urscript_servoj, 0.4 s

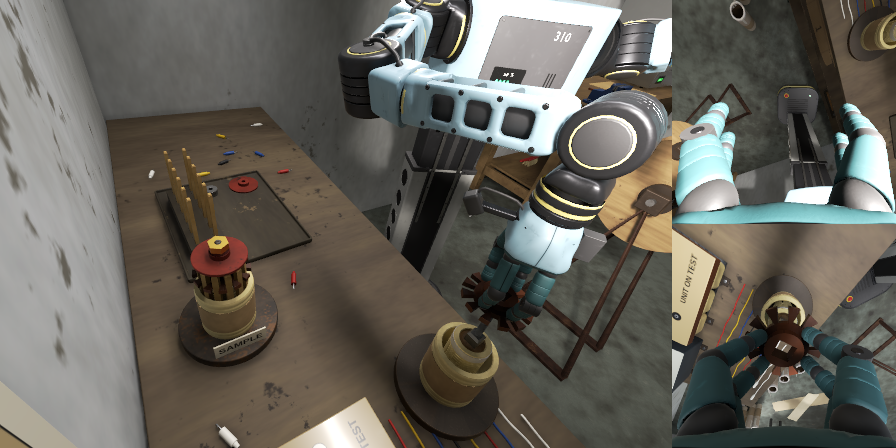R joints 78 33 -71 75 -103 100 69, 564 -197 1075, -1 0 -100, -86 50 1, 35, tips 17 -25 130, 19 26 132, -19 27 131, -19 -25 131. L joints 121 43 -94 104 -64 101 -27, 422 152 1258, 0 0 -100, 0 -100 0, 112, tips 19 66 131, 19 -66 131, -19 -66 131, -19 66 131. Torso joints 808. Base. Camera 819 -469 1390, -76 13 -63, 7 99 11
servoj([1.3576, 0.5805, -1.2311, 1.3063, -1.7999, 1.7400, 1.2056]) # right
rq_move(174) # right
set_thumb([0.017, -0.025, 0.130]) # right
set_index([0.019, 0.026, 0.132]) # right
set_middle([-0.019, 0.027, 0.131]) # right
set_ring([-0.019, -0.025, 0.131]) # right
servoj([2.1162, 0.7536, -1.6369, 1.8185, -1.1129, 1.7631, -0.4738]) # left
rq_move(0) # left
set_thumb([0.019, 0.066, 0.131]) # left
set_index([0.019, -0.066, 0.131]) # left
set_middle([-0.019, -0.066, 0.131]) # left
set_ring([-0.019, 0.066, 0.131]) # left
set_torso([0.808])
set_base([0.000, 0.000, 0.0000])

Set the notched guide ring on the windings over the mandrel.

servoj([1.3408, 0.5637, -1.2432, 1.2888, -1.8194, 1.7060, 1.2034]) # right
rq_move(208) # right
set_thumb([0.018, -0.013, 0.127]) # right
set_index([0.019, 0.005, 0.125]) # right
set_middle([-0.019, 0.007, 0.125]) # right
set_ring([-0.019, -0.005, 0.124]) # right
servoj([2.1157, 0.7554, -1.6367, 1.8187, -1.1124, 1.7628, -0.4749]) # left
set_base([0.000, 0.000, -0.0001])
